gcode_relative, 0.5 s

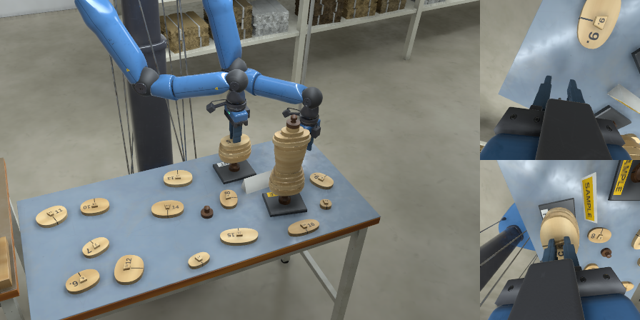R 371 182 158, 0 0 -100, 100 -1 0, 17. L 423 444 68, 0 0 -100, 44 -90 0, 34. Base. Camera 1663 -407 1166, -71 34 -62, 41 91 3

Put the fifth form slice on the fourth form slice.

T1 G91 G1 X0.0 Y0.6 Z2.2 A0.1 B0.1 C0.0 S31.9
